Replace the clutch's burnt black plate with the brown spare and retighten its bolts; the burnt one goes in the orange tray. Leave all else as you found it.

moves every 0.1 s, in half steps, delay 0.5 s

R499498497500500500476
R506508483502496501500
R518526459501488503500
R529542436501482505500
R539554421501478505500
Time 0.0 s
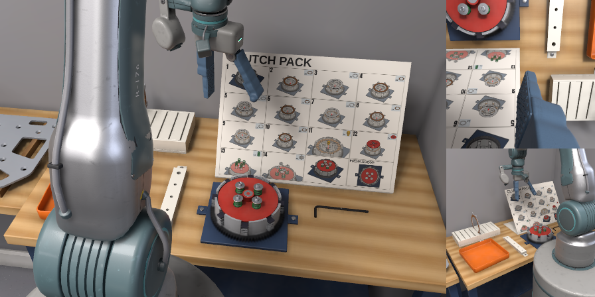C540 R492627447500600500409500542090e474513367

R541560413503474507500
R541560410502474508500
R535554419501476505500
R529544436500480504500
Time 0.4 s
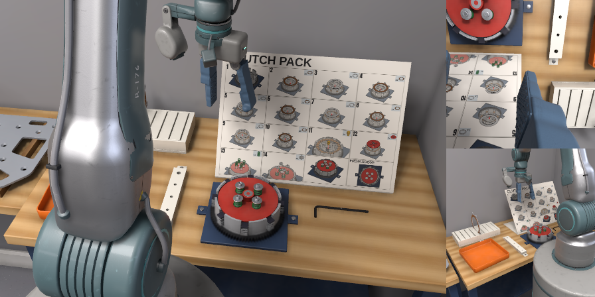C540 R495630442499600500407499537066e475512366

R518526459499488502500
R507510481
hold
hold
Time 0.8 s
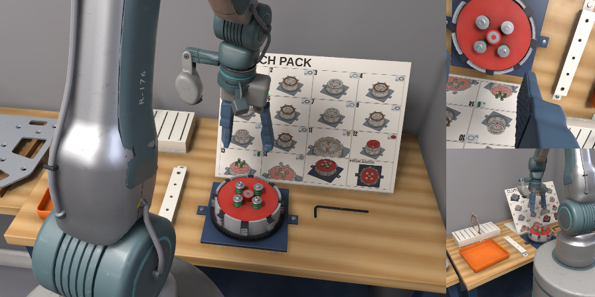C540 R503643424492600502402492519066e479511362

hold
hold
hold
R499496497
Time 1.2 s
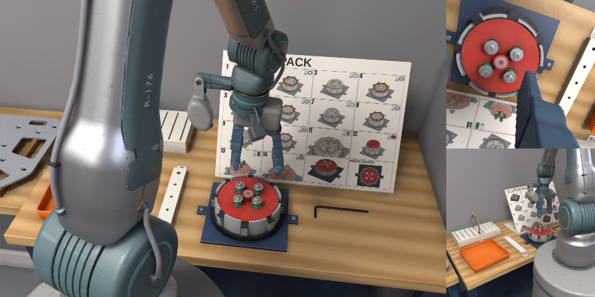C540 R507649417491600501401491512066e483512362

hold
hold
hold
R491530488
R484562476
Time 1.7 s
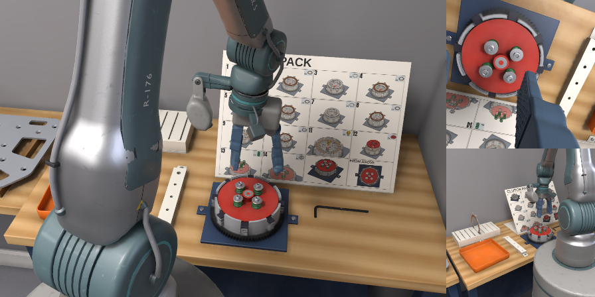C540 R506649417491600501401491512066e483512362

R479582469
R481582470500502500500
R486572477
R495554490
R499528497
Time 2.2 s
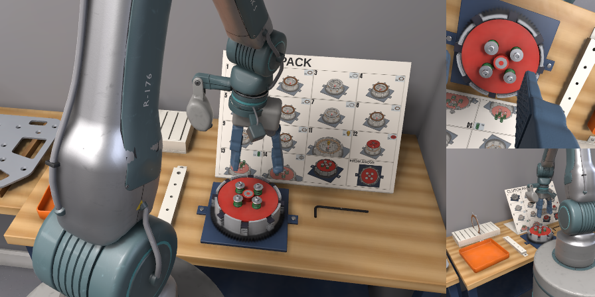C540 R506651416491600501401491512066e483512363

hold
hold
hold
R486500501
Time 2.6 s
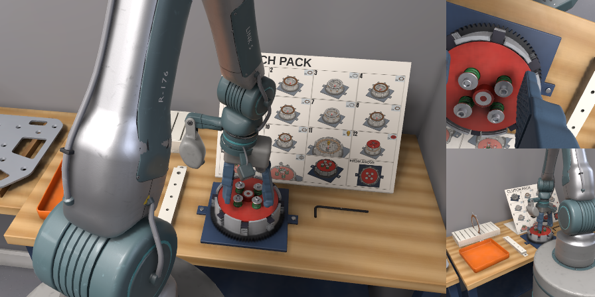C540 R502668411491600501401491513066e489518374

R475500511
R483498543
R500498582503500499500
R507498612
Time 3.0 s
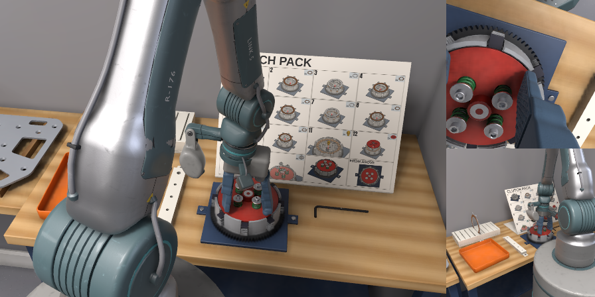C540 R502672410491600501401491513066e490520377

R504504601
R523502558
R532502498
R521500442
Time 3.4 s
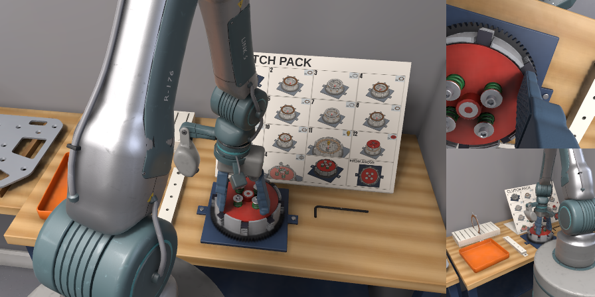C540 R500672412491600500402491515073e489521379

R503496410
R497494389
R494496398
R480498441
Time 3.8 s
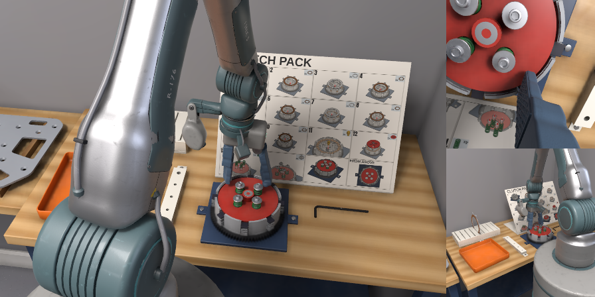C540 R504672431493600501401493515066e489525386

R469498497
R474498554
R495498586
R507498607500496500500
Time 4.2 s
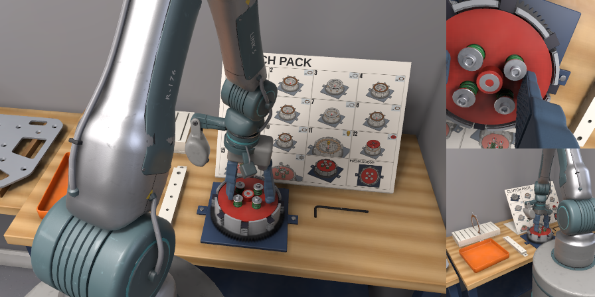C540 R504672417491600502401491513066e491522379

R505500596
R520500552
R532500498
R522498445
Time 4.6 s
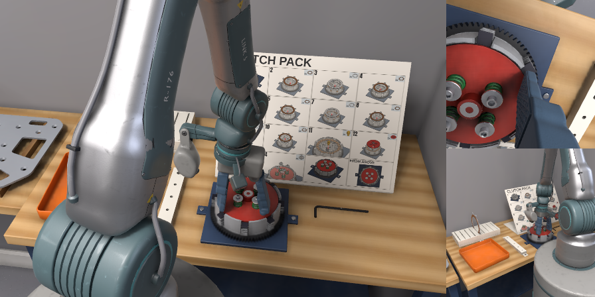C540 R500672413492600502401491515073e489521379

R502496412
R497496393
R495496401
R481496446
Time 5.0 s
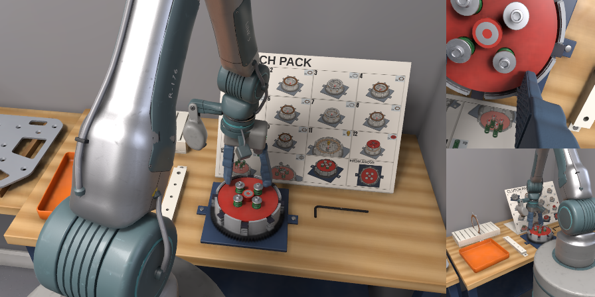C540 R504672431492600500401492514066e489525386

R468498499
R473498552
R494498583
R506498606
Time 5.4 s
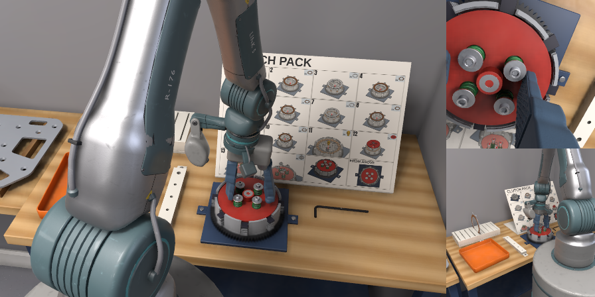C540 R504672416491600502401491513066e491521380

R506500597
R520500552
R530500497502496504505
R523498446503500502510
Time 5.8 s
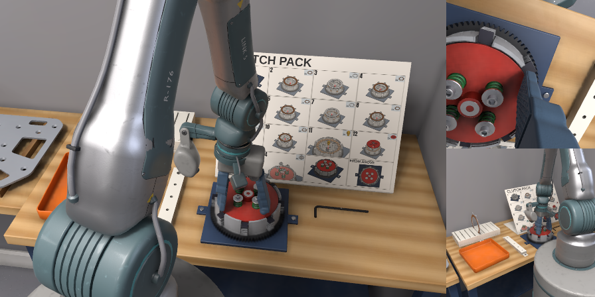C540 R500672413492600501401492514072e489520379

R505496414
R499496406
R500498418498500499497
R504498451
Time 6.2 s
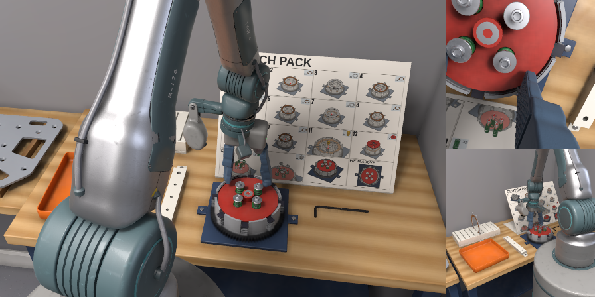C540 R504672431492600500401492513066e489525386

hold
R508498495
hold
hold
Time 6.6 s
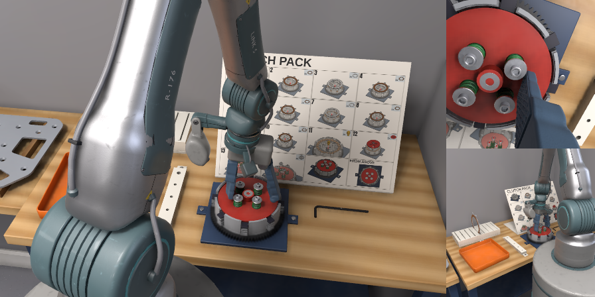C540 R504672417491600502401490513076e491522380

hold
hold
R487498499
R468498506
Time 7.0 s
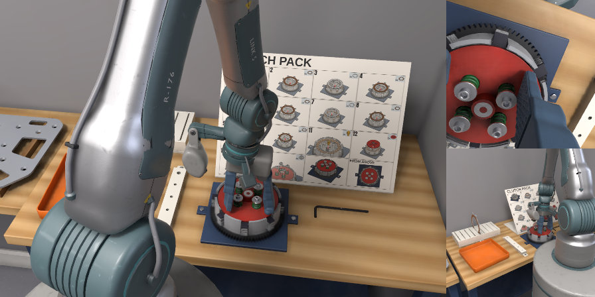C540 R504672411490600501401490513066e492520377

R473498537
R495498579
R505496604
R506498597
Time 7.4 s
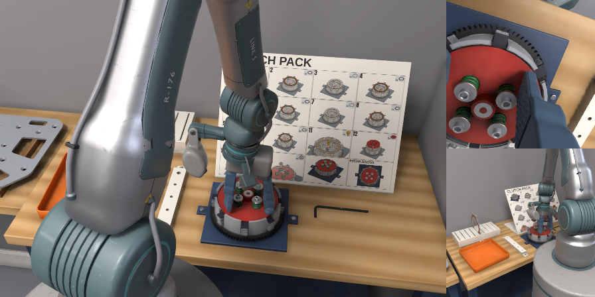C540 R504672411490600501401490512066e491520377

R519498554
R529498499503496499505
R522496445
R503496413
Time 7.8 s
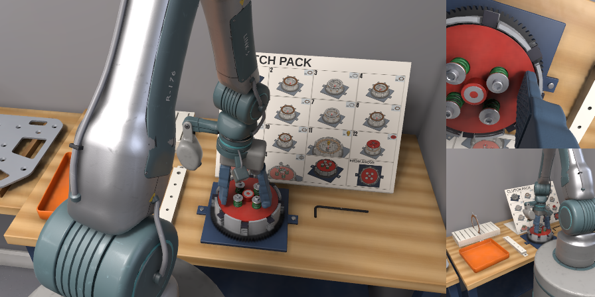C540 R501672418491600501401491514071e489522381

R498496396
R494496403
R479498445
R468498499
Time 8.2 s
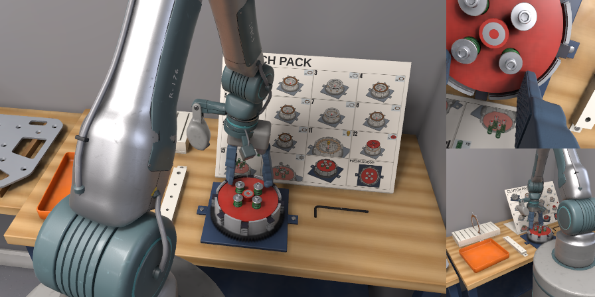C540 R505672430492600500401492513066e491525386

R475498553
R496498584
R505496604
R505500596
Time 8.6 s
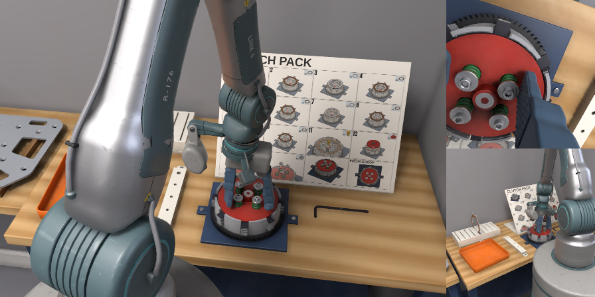C540 R503672412492600502401491513066e491520377

R519500554
R530500497501498503505
R523498444
R503496413
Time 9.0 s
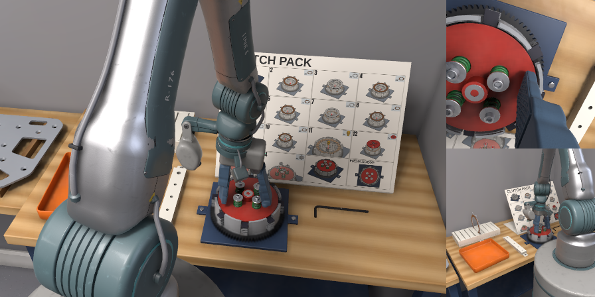C540 R501671418492600501401492514071e489521381

R497496397
R495496401
R480496444
R469498497
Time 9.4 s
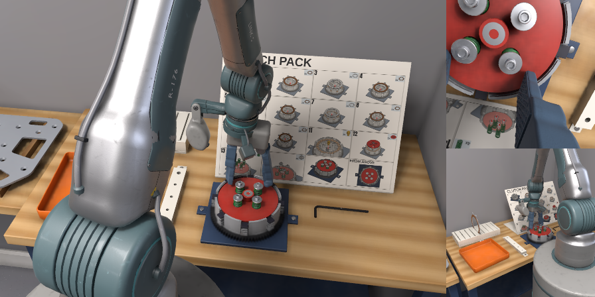C540 R505672430492600500401492513066e491525386

R475498553
R495500586
R506498606
R506498595
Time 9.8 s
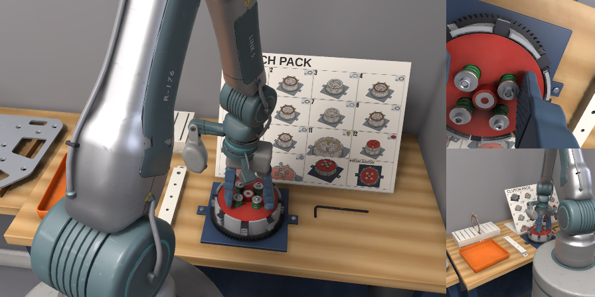C540 R503671412491600502401491513066e491520377

R520498552
R530498497502496501505
R522498445
R502496412
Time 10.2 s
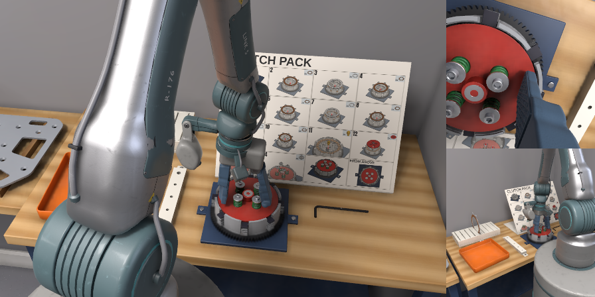C540 R501671419492600501401492515071e489522381

R498496396
R496496402
R494498445
R490498489
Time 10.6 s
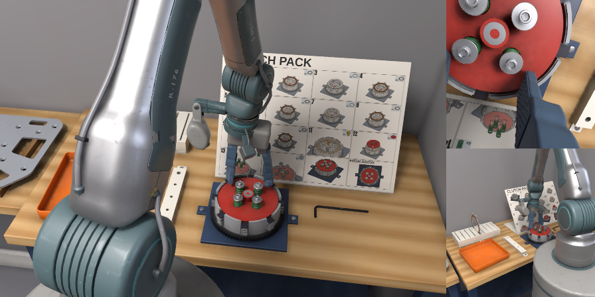C540 R505672430492600500401492513066e491525386

R489498510
R492498505500500500500
hold
hold
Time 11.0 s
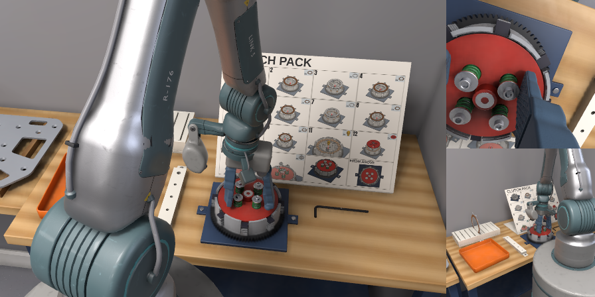C540 R503671412491600501401491512066e491520377

R488498500
R478498510
R484496542
R501496580
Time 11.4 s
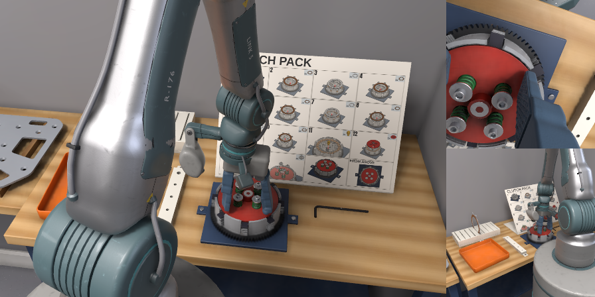C540 R502671411491600501401491513066e490520377

R505496604
R505498596
R520498552
R530500497502498501505
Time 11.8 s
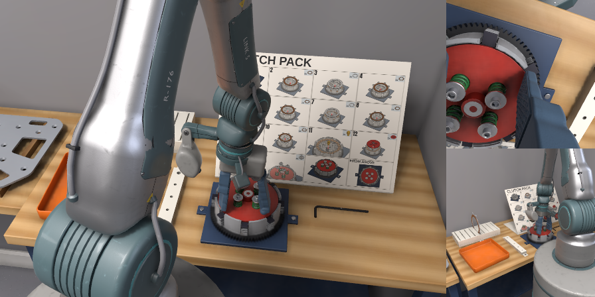C540 R500671411491600501401491513069e489520377

R524498445
R503496413
R498496396
R497496400
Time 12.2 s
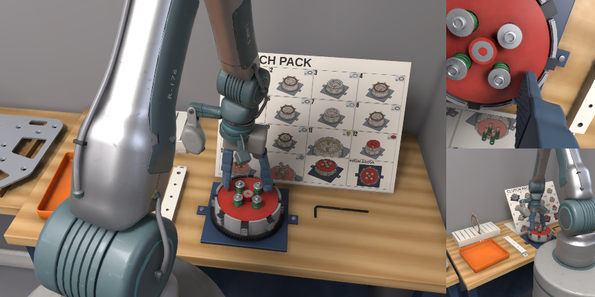C540 R503671429492600501401492514071e489524385

R495496443
R493498496
R496500549
R503500584
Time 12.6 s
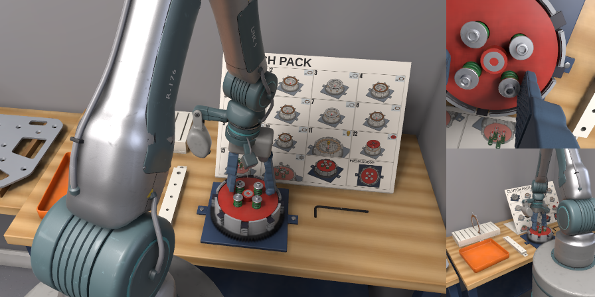C540 R505671422491600501401491513066e491523381

R509498597
R512498589
R511498547
R508498495
